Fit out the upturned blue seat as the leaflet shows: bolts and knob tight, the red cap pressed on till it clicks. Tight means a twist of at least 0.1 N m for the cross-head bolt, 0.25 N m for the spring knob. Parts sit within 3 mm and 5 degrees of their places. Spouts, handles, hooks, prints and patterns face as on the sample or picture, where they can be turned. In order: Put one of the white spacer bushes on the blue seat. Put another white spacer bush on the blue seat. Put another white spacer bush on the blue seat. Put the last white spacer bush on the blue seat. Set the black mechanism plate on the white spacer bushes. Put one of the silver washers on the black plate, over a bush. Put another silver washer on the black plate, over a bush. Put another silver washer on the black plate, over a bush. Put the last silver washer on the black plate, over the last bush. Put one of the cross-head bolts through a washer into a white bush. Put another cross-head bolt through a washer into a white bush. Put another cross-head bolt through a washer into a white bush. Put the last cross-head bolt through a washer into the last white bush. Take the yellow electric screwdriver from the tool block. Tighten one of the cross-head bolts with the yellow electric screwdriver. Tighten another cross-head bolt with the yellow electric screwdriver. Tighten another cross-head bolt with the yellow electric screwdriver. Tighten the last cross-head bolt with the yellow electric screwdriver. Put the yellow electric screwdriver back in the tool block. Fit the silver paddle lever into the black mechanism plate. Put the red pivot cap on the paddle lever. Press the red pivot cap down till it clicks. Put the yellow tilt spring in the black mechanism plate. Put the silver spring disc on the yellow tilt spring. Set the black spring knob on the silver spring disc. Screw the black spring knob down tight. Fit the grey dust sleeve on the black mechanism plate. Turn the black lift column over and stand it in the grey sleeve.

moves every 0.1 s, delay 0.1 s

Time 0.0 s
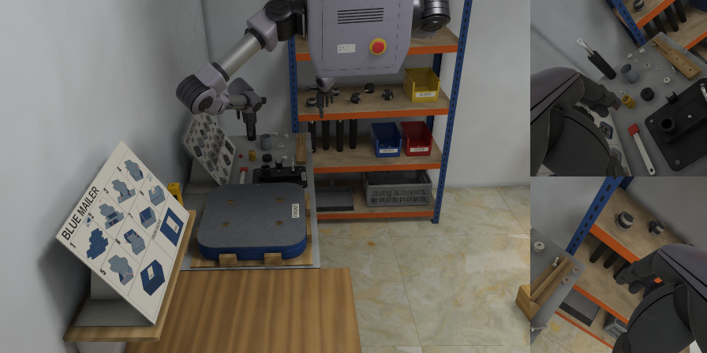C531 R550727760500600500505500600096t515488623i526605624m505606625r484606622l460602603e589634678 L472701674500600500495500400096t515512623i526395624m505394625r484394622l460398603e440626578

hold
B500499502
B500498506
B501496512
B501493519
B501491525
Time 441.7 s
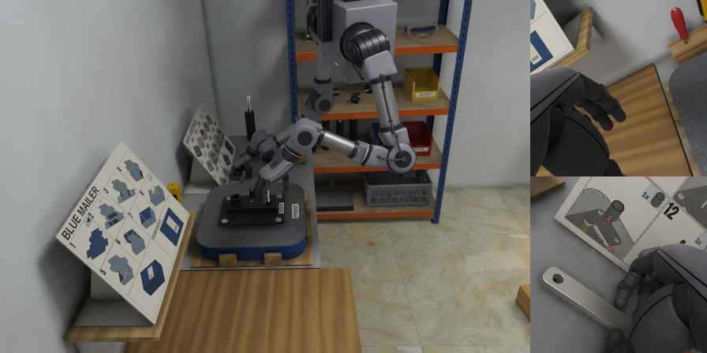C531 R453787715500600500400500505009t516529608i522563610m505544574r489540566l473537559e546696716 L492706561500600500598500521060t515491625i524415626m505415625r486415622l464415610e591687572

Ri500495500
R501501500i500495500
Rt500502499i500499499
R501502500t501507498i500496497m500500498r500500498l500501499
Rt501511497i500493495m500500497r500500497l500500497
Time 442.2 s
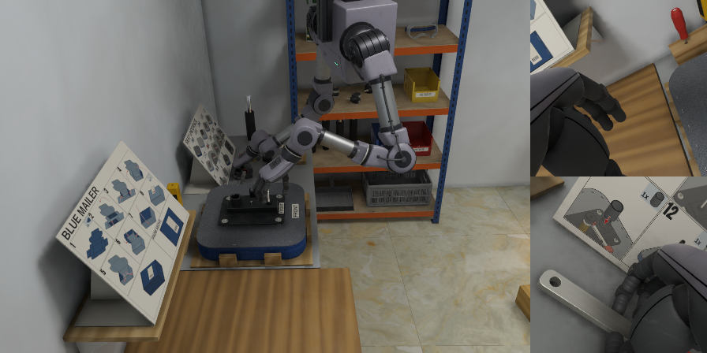C531 R453787715500600500400500505010t516525608i522557609m505544574r489540566l473537559e546696716 L492706561500600500598500521060t515491625i524415626m505415625r486415622l464415610e591687572

Rt501510497i499491495m500500497
Rt501511497i499489495m500500497r500500497l500500498
Rm500500497r500500497l500500498
Rt502511497m500500497l500500498
R501501500m500500497r500500497l500500498
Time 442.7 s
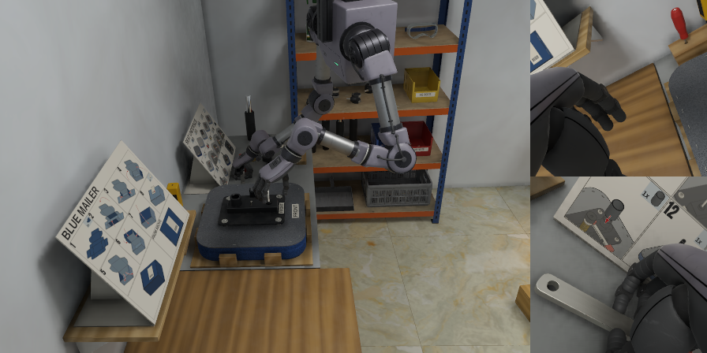C531 R453787715500600500400500505006t515529607i522557609m505544570r489540562l473538556e546696716 L492706561500600500598500521060t515491625i524415626m505415625r486415622l464415610e591687572

hold
R501498500i499489494m500500497r500501497l500501498
R501492500
R499483500m500500497r500501498l500501498
R498474500500501500500
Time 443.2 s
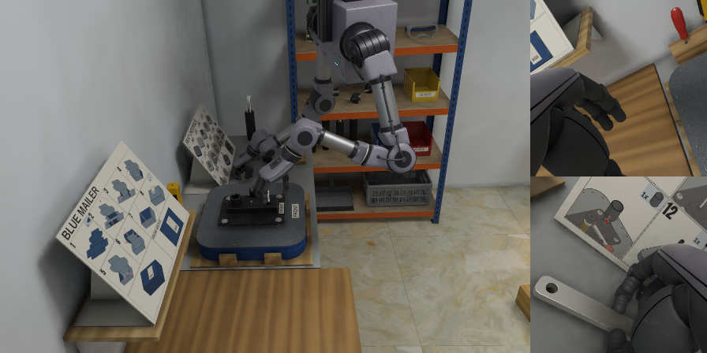C531 R454785715500600500400500505006t515529608i522556610m505544565r488541558l473538553e547696716 L492706561500600500598500521060t515491625i524415626m505415625r486415622l464415610e591687572

R497465501500502500500
R496457502500503500500m500501499r500501499l500501499
R495452503500503500500
R494449503500504500500
R494449503500504500500
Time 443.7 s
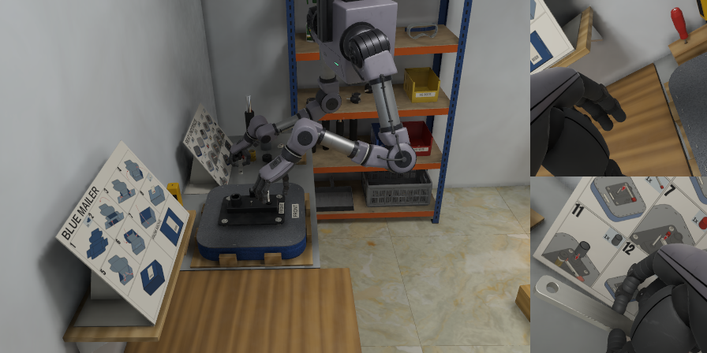C531 R452766716500600500400500509006t515529608i522556610m505545563r488542556l472539551e554696718 L492706561500600500598500521060t515491625i524415626m505415625r486415622l464415610e591687572

R494449503500504500500
R495450503500504500500
R495450503500504500500
R493456504501506499500
R489467506501509499500
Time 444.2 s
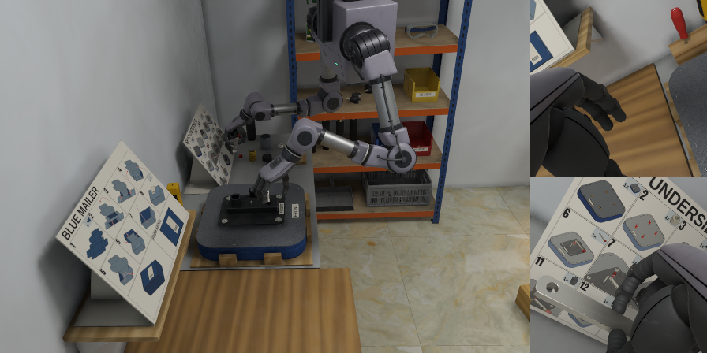C531 R450739717499600500401499517006t515529608i522556610m505545563r488542556l472540551e555696719 L492706561500600500598500521060t515491625i524415626m505415625r486415622l464415610e591687572

R487480507500510500500
R488491507500509500500
R492498505500506500500
R496500502
hold
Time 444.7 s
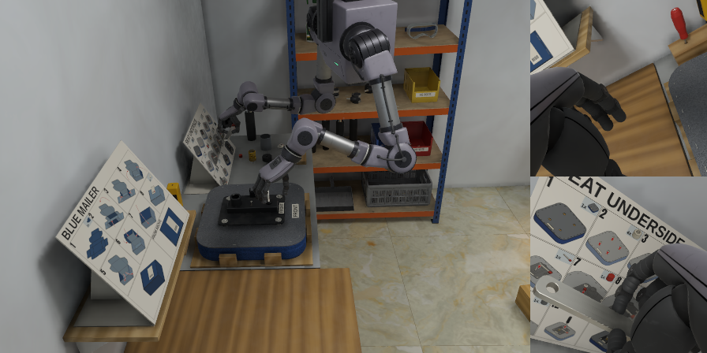C531 R444729721500600500405500531006t515529608i522556610m505545563r488542556l472540551e547696719 L492706561500600500598500521060t515491625i524415626m505415625r486415622l464415610e591687572

hold
hold
B499502502
B497511507
B493524514
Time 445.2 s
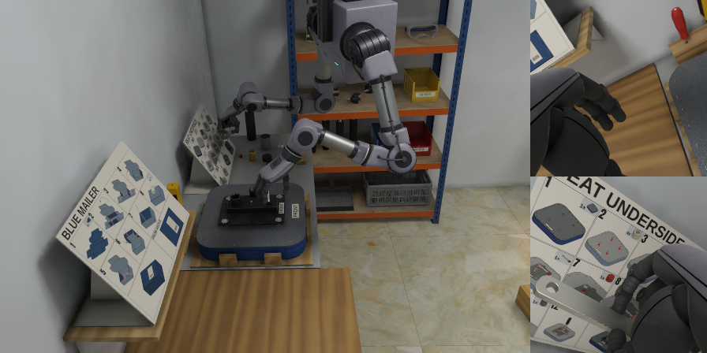C531 R444729720500600500405500531006t514529608i522556610m505545563r488542556l472540551e547696718 L492706560500600501598500521060t515491625i524415626m505415625r486415622l464415610e591687572

B489536521
Rt504511495i499489493r500501500l500501500 B485546528
B483554533
B482559536
B481560537
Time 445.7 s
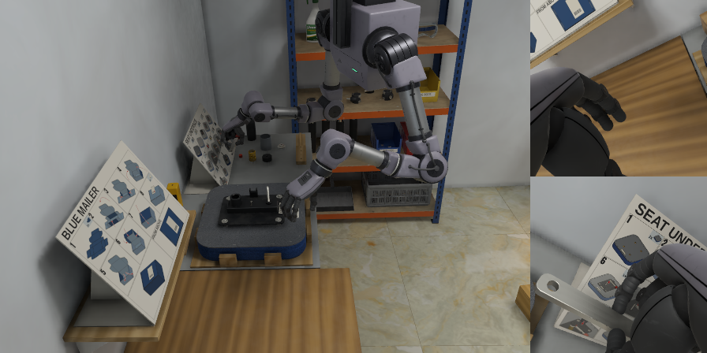C531 R452729687500600500402500522006t515529608i522556610m505545563r488543556l472540551e553696698 L515706532500600500595500531060t515491625i524415626m505415625r486415622l464415610e609687556

B480560537
B481557535
B484550531
B487543526
B490533520
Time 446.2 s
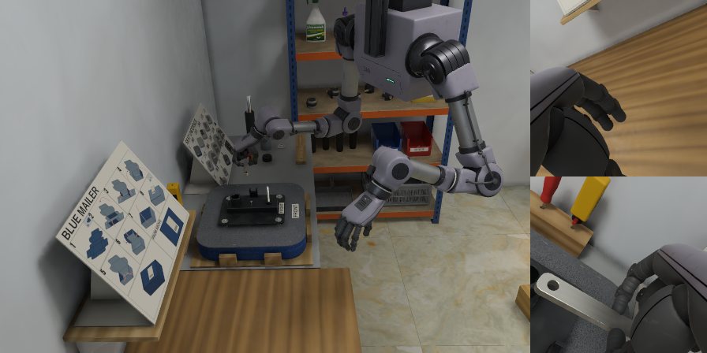C531 R465730648500600500401500510006t515529608i522556610m505545563r488543556l472540551e566696668 L546706502500600500591500542060t515491625i524415626m505415625r486415622l464415610e640687535

B493521513
R498498502
hold
hold
hold
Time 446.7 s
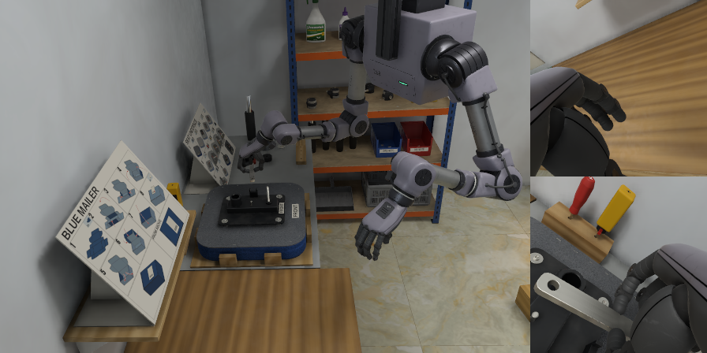C531 R470729635500600500400500506006t515529608i522556610m505545563r488543556l472540551e571696659 L557706493500600501589500545060t515491625i524415626m505415625r486415622l464415610e650687529

hold
hold
hold
R498508500500501500500
R496517500500503500500
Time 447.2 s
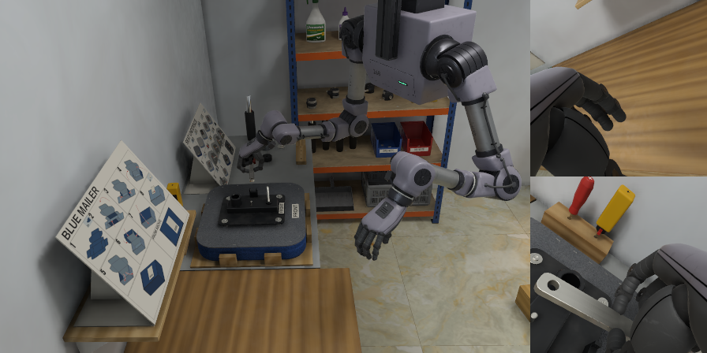C531 R470730635500600500400500506006t515529608i522556610m505545563r488543556l472540551e570696659 L557706492500600500589500545060t515491625i524415626m505415625r486415622l464415610e650687529

R494524500500505500500
R493528501500506500500
R494528501500505500500
R496524501500503500500
R498517500500502500500
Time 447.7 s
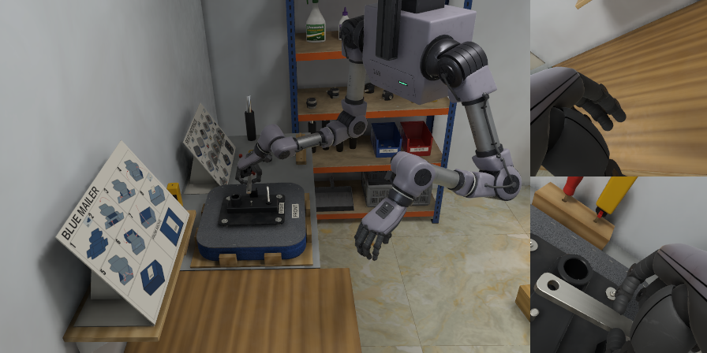C531 R467742635500600500401500514006t515529608i522556610m505545563r488543556l472540551e569696658 L557706492500600500589500545060t515491625i524415626m505415625r486415622l464415610e650687529

R499511500
hold
R500501500
hold
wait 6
R502501500501500501500
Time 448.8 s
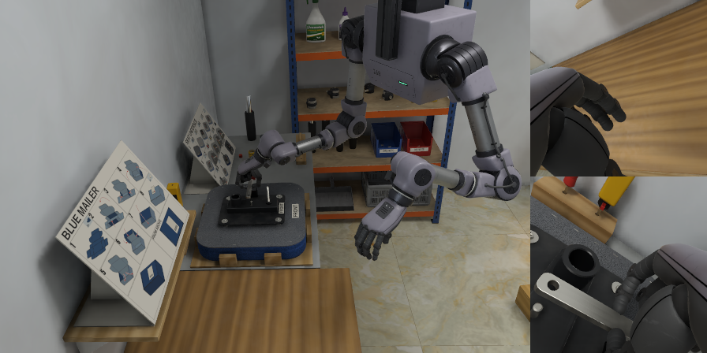C531 R467748635500600500401500516006t515529608i522556610m505545563r488543556l472540551e568696657 L557706492500600500589500545060t515491625i524415626m505415625r486415622l464415610e650687529

R504503499503500502500
R506506499503500502500
R505506499503501502500
R503505500
R500504499
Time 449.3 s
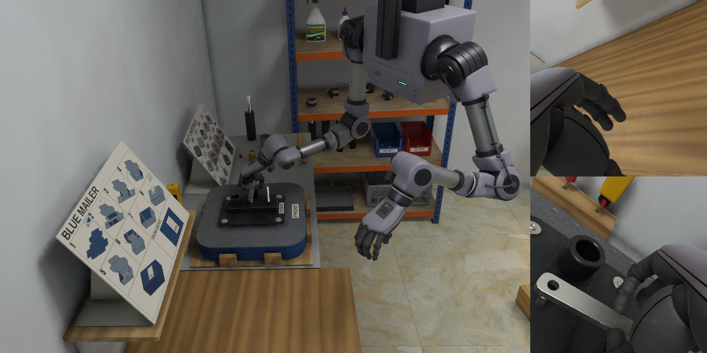C531 R469750635497600504401497517006t515529608i522556610m505545563r488543556l472540551e571696655 L557706492500600500589500545060t515491625i524415626m505415625r486415622l464415610e650687529

hold
hold
R500499500
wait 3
R500500500
R500501500
R500502500
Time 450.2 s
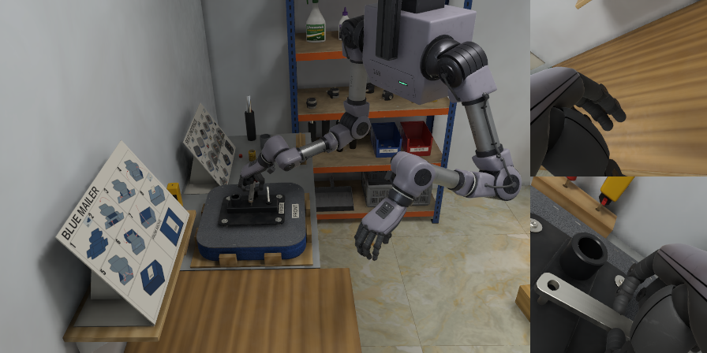C531 R469751635497600505401497517006t515529608i522556610m505545563r488543556l472540551e571696655 L557706492500600500589500545060t515491625i524415626m505415625r486415622l464415610e650687529

R500503500
R500504500
R500504500
R500505500
R500505500
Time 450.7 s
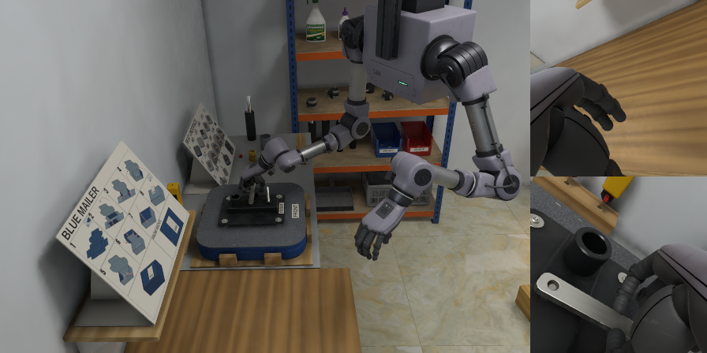C531 R469753635497600504401497517006t515529608i522556610m505545563r488543556l472540551e571696655 L557706492500600500589500545060t515491625i524415626m505415625r486415622l464415610e650687529

R499504500
R499504500
R500504501
R500504501
R500503500
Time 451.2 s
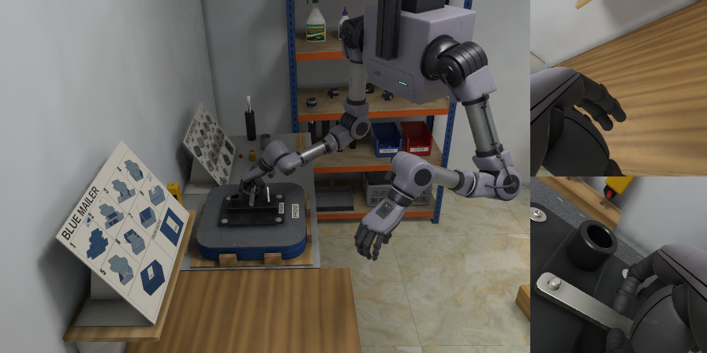C531 R469756635497600505401497517006t515529608i522556610m505545563r488543556l472540551e571696655 L557706492500600500589500545060t515491625i524415626m505415625r486415622l464415610e650687529

hold
hold
hold
R501500500500501500500
R502500500500502500500
R501500500
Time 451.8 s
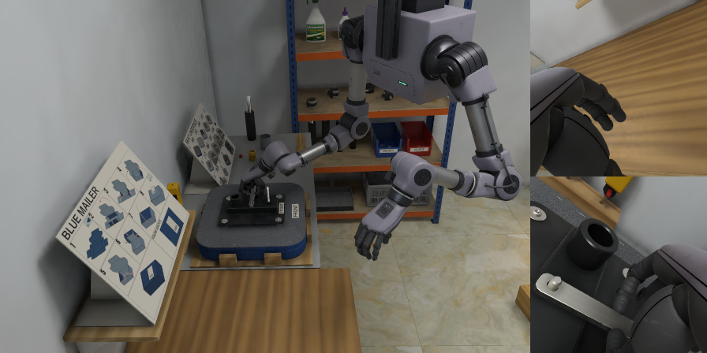C531 R469756635497600505402496518007t515529608i522556609m505545563r488543556l472540551e571696655 L557706492500600500589500545060t515491625i524415626m505415625r486415622l464415610e650687529

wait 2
Rt502506498i500494497
Rt499500500i500499500
Rt500499500i500501500
Rt500499500
Rt501499500i500501500
Rt500498500i500501500
Rt500495500i500505500m500500501
Rt500492500i501511499m500499505r500498504l500498504
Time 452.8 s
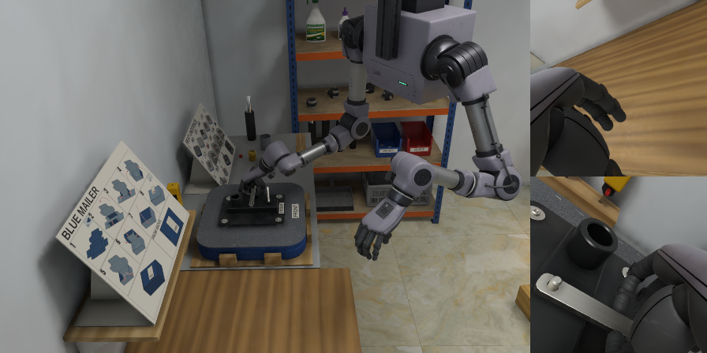C531 R469756635497600505402496518010t515527608i522558610m505545563r488543556l472540551e571696654 L557706492500600500589500545060t515491625i524415626m505415625r486415622l464415610e650687529

Rt501496500m500500506r500499505l500499504
Rt501500500i501506500m500500506r500499505l500499504
Rt500503500m500500506r500499505l500499504
Rt500503500m500499505r500499504l500499504
R500497500r500499504l500499503
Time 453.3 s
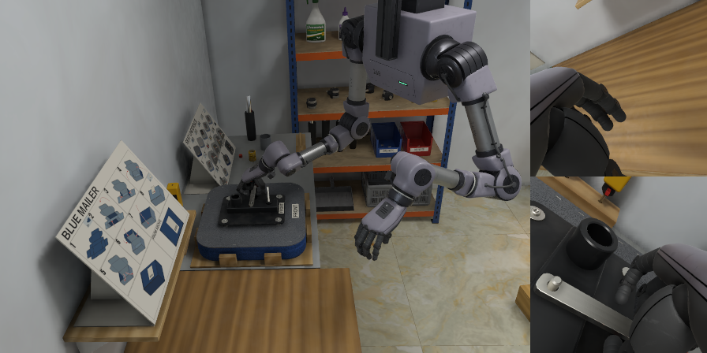C531 R469756635497600505402496518019t516523608i523569610m505544572r489541563l473538557e571696654 L557706492500600500589500545060t515491625i524415626m505415625r486415622l464415610e650687529

R500492500
R500483501
R500475502500501500500l500500501
R497468507500504500500
R494466516500508499500
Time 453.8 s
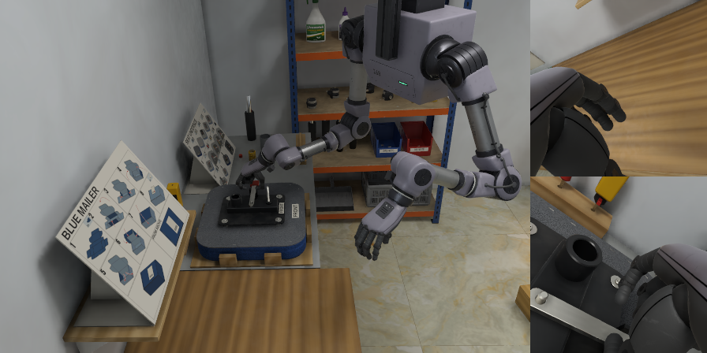C531 R469749636497600504402496519017t516524608i523569610m505543574r489540566l473538559e572696655 L557706492500600500589500545060t515491625i524415626m505415625r486415622l464415610e650687529

R492472521499510499500
R493486520499509500500
R495495514500507500500
R498499507
R499500501500501500500
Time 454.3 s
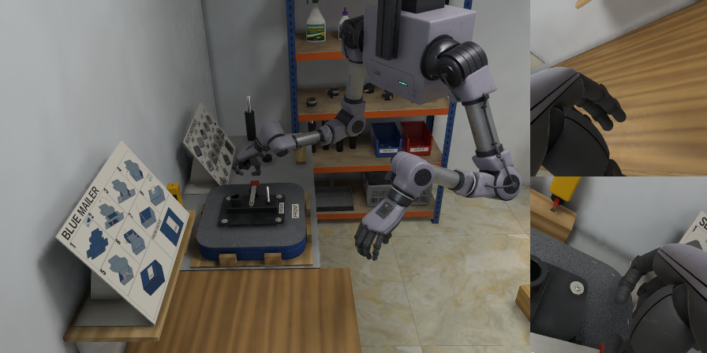C531 R466738644498600504406497533017t516524608i523569610m505543574r489540566l473538560e568696661 L557706492500600500589500545060t515491625i524415626m505415625r486415622l464415610e650687529

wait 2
R500500500t500500501i500501502m500500501
Rt499494508i500508510m500501512
Rt499481515i502522516m500514535
Rt500472514i502529512m500537547
Rt500471506i502524504m500558537
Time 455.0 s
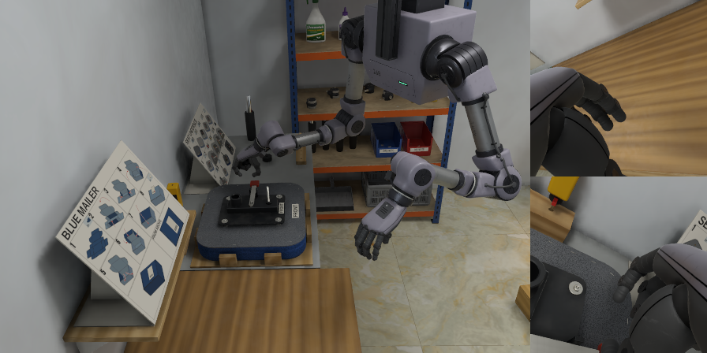C531 R466738645498600504406497534029t515517617i524579621m505544589r489540566l473538560e568696661 L557706492500600500589500545060t515491625i524415626m505415625r486415622l464415610e650687529

Rm500543517
Ri501506499m500528502
Rt500497499m500512499
hold
B501499499
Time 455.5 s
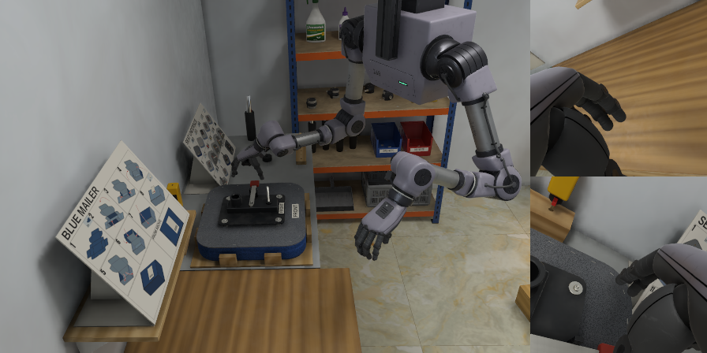C531 R466738645498600504406497534096t515489623i526605625m505602626r489540566l473538560e568696661 L557706492500600500589500545060t515491625i524415626m505415625r486415622l464415610e650687529

B505495492
B514489480
B524481464
B532473451
B539466440
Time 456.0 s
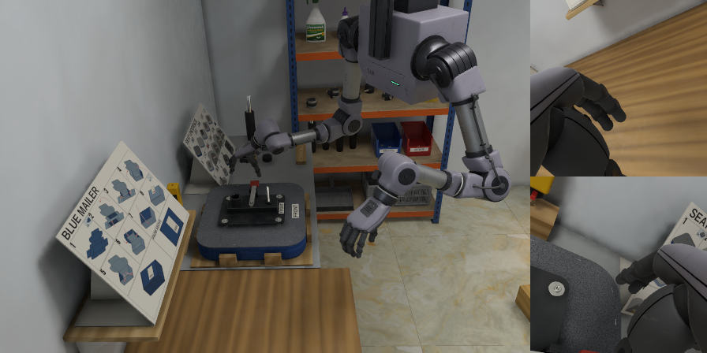C531 R462739654498600504408497539096t515488623i526605624m505606625r489540566l473538560e564696665 L544706497500600500592500540060t515491625i524415626m505415625r486415622l464415610e639687528

B544461432
B547458428
B548457426
B546459428
B543463433
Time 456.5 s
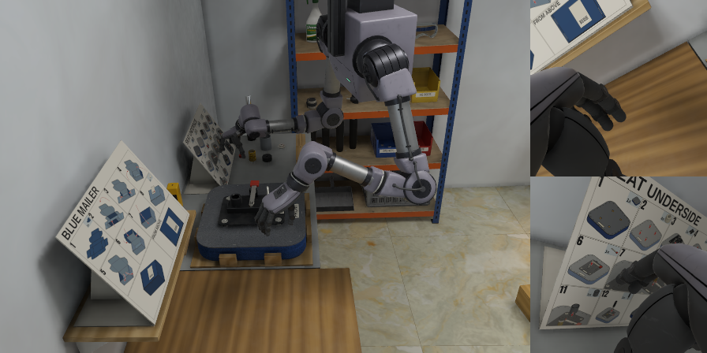C531 R448738693499600504419497559096t515488623i526605624m505606625r489540566l473538560e549696683 L494706521500600500598500519060t515491625i524415626m505415625r486415622l464415610e588687533

B537469444
B530475455
B521482467
B512489480
hold
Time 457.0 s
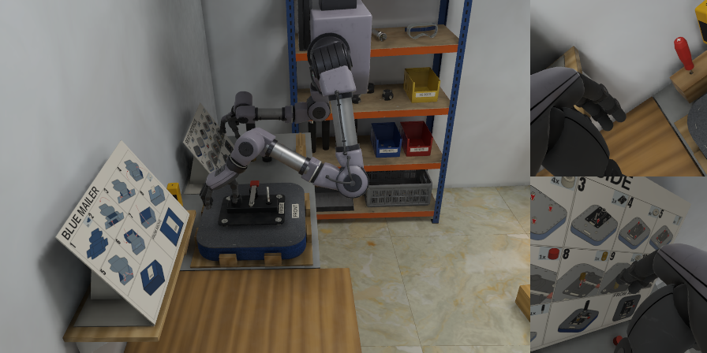C531 R444738735500600504434497575096t515488623i526605624m505607625r489540566l473538560e541696700 L450706558500600500600500496060t515491625i524415626m505415625r486415622l464415610e549688545

hold
hold
hold
hold
hold
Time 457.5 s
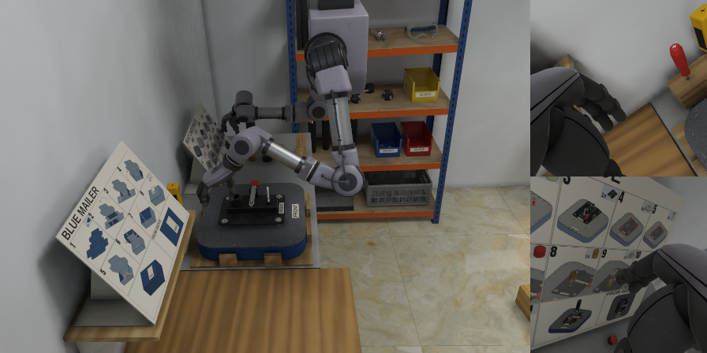C531 R445738737500600504435497576096t515488623i526605624m505607625r489540566l473538560e541696701 L449706559500600500600500495060t515491625i524415626m505415625r486415622l464415610e548687545

hold
hold
R501500507500503500500t500508502i500498501m500498500
R502500516499507500500t500511502i499495501m500494500
R503500524499511500500t500514501i499492501m500491500
R504502528499513500500t500512500i499490500m500490500
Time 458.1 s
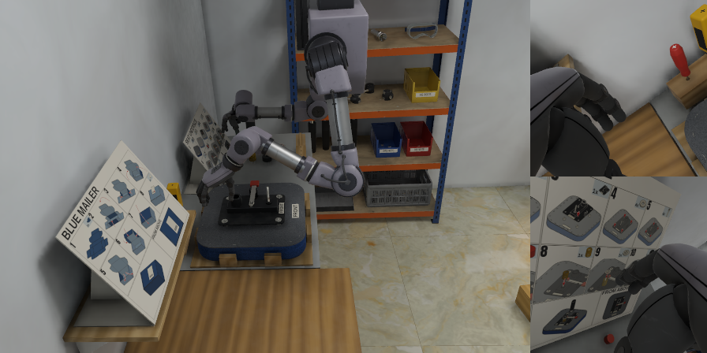C531 R445738740500600503439498579094t515494624i526603625m505604625r489540566l473538560e541696703 L449706559500600500600500495060t515491625i524415626m505415625r486415622l464415610e547687546

R506511531499514500500t500510500i499490500m500489500
R506521532499514501500t500510500i499490500m500489500
R505530529500513501500t500511500i499490500m500489500
R504537524500512500500t500511500i499490500m500489500
R504539521499511500500t500510500i499489500m500489500
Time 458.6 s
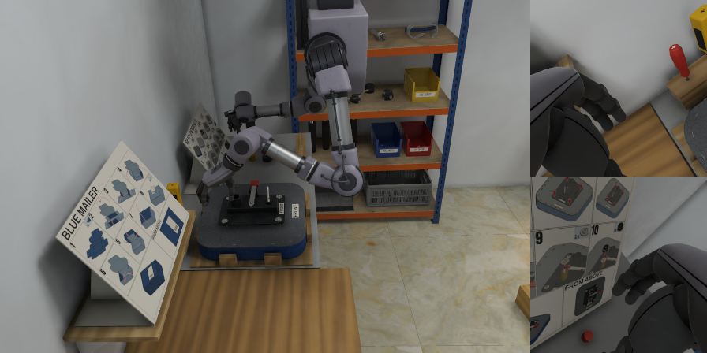C531 R448747756500600501461499592060t515512624i524587626m505587625r489540566l473538560e538694714 L449706560500600500600500495060t515491625i524415626m505415625r486415622l464415610e547687546

R505538520499510500500t500502500i499489500m500489500
R504531517500508500500t500502500i500495500m500495500
R503526513500506500500t500502500i500495500m500495500
R502518509500504501500t500503500m500497500
R501512506500503501500i500497499
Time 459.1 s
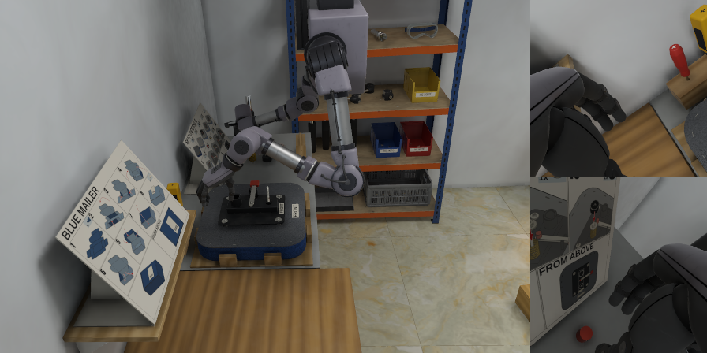C531 R451765766501600500477500597039t515520625i523574626m505574625r489540566l473538560e531692716 L449706559500600500600500495060t515491625i524415626m505415625r486415622l464415610e547687546

R501506503t501509498i500494499m500495499r500500498l500500498
Rt500501500i500499500m500499500r500499500l500499500
Ri500501500
Rr500500501l500500501
Rm500501500
